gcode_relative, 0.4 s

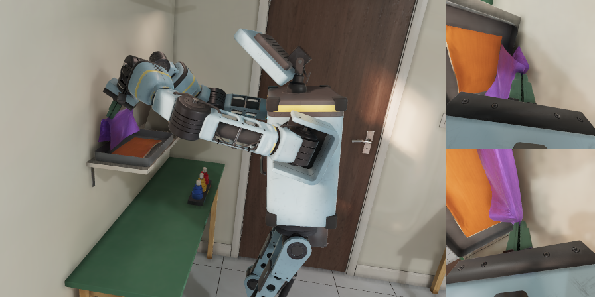R 645 -48 517, 53 -1 -85, 85 3 53, 2. L 645 137 516, 53 -17 -83, 85 11 52, 2. Base. Camera 118 1177 804, 11 -94 -33, -99 -14 9

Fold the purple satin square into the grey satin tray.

T1 G91 G1 X-1.8 Y0.4 Z-10.2 A-3.8 B1.1 C0.0 S3.4
T2 G91 G1 X-1.5 Y-0.1 Z-10.2 A-0.8 B1.0 C-0.5 S0.0
